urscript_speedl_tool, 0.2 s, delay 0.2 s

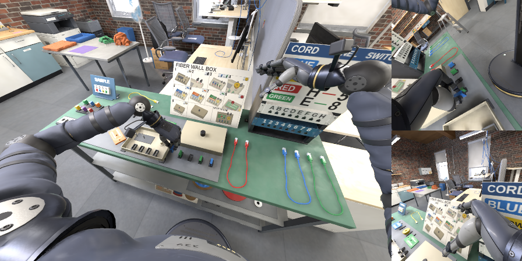R 225 229 422, -71 65 27, 9 -30 95, 96, tips 15 -12 123, 21 106 124, 4 106 125, -13 107 122, -28 104 102. L -102 487 320, 0 100 0, -96 0 30, 0, tips 15 -36 124, 16 -55 126, 6 -44 66, -10 -41 58, -22 -40 53. Base. Camera 562, 0 76 65, 100 0 0

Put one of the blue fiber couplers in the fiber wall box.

speedl(in_tool([0.000, 0.000, 0.000, 0.00, 0.00, 0.00]), a=5) # right
rq_move(0) # right
set_thumb([0.000, 0.000, 0.000]) # right
set_index([0.000, 0.000, 0.000]) # right
set_middle([0.000, 0.000, 0.000]) # right
set_ring([0.000, 0.000, 0.000]) # right
set_little([0.000, 0.000, 0.000]) # right
speedl(in_tool([0.022, 0.237, -0.001, 0.00, 0.00, 0.00]), a=5) # left
rq_move(255) # left
set_thumb([0.000, 0.000, 0.000]) # left
set_index([0.000, 0.000, 0.000]) # left
set_middle([0.000, -0.005, -0.007]) # left
set_ring([0.000, 0.000, 0.000]) # left
set_little([0.000, 0.000, 0.000]) # left
set_base([0.000, 0.000, 0.00])
